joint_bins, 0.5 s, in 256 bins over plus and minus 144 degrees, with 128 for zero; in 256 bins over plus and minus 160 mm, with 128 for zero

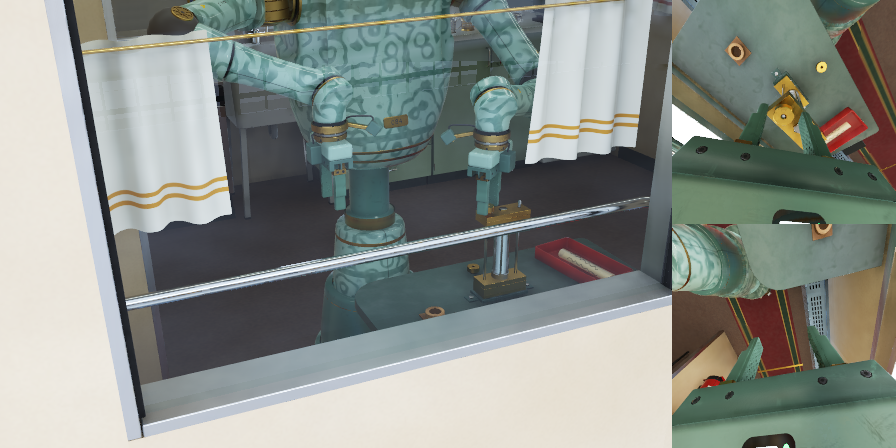R joints 89 53 -121 131 89 -79 20, 289 -217 243, 0 1 -100, 100 -6 0, 64. L joints 42 17 -59 95 91 -129 -41, 398 69 209, -1 0 -100, -54 84 1, 44. Torso joints 554. Base. Camera 1544 -743 778, -84 36 -40, 40 91 -4

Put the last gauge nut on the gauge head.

128 128 128 128 128 128 128 148 130 130 127 133 134 125 151 102 127 128 128 128
